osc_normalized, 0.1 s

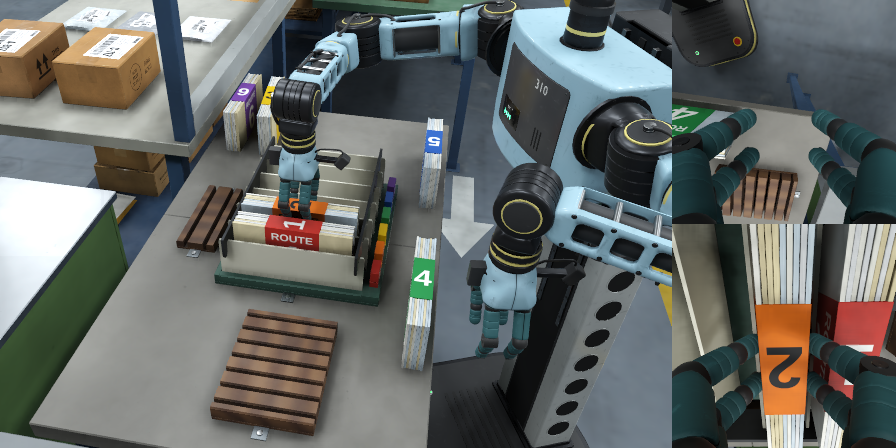R 498 -77 109, -1 0 -100, 39 92 -1, 31, tips 19 -23 130, 19 23 130, -19 24 131, -19 -23 131. L 309 343 181, 0 0 -100, 25 97 0, 43, tips 19 30 131, 19 -30 131, -19 -29 131, -19 30 132. Base. Camera 653 842 811, -19 -76 -62, -98 22 2

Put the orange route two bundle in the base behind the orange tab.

[-0.002, 0.001, -0.002, 0.000, 0.000, 0.000, 0.73, 0.000, 0.000, 0.000, 0.000, 0.000, 0.000, 0.000, 0.000, 0.000, 0.000, 0.000, 0.000, 0.000, 0.000, 0.000, 0.000, 0.000, 0.000, 0.22, 0.000, 0.000, 0.000, 0.000, 0.000, 0.000, 0.000, 0.000, 0.000, 0.000, 0.000, 0.000, 0.000, 0.000, 0.000]
